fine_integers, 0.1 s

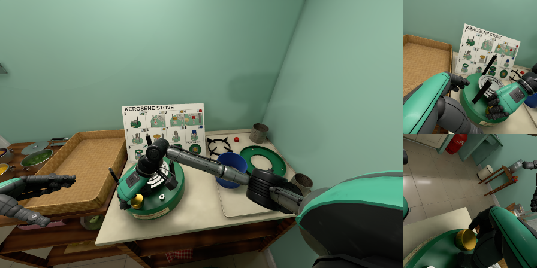R 401 67 107, 17 5 -98, -31 95 0, 32, tips 15 14 124, 15 79 125, 6 44 74, -10 40 65, -22 39 59. L 400 219 241, -15 -79 -59, -99 11 10, 96, tips 15 12 123, 21 -106 124, 4 -106 125, -13 -107 122, -28 -104 102. Base. Head -23 35. Camera 108 -35 580, 72 -33 -61, -40 -92 2
40122,6653,10711,-4589,29290,380,3197,1530,1434,12435,1488,7871,12528,620,4392,7364,-1002,3986,6473,-2159,3897,5929,40009,21862,24150,15730,-16689,6863,9600,1509,1200,12309,2111,-10566,12423,398,-10620,12530,-1255,-10690,12154,-2812,-10440,10221,0,0,0,-4088,6025

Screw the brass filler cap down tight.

40164,6754,10677,-4465,29383,438,2717,1530,1934,12435,1488,7371,12528,620,4392,7464,-1003,3996,6549,-2142,3906,5961,40043,21862,24136,15731,-16687,6861,9600,1505,1196,12310,2112,-10562,12425,398,-10616,12531,-1257,-10692,12153,-2813,-10437,10222,19,-3,2,-4088,6025
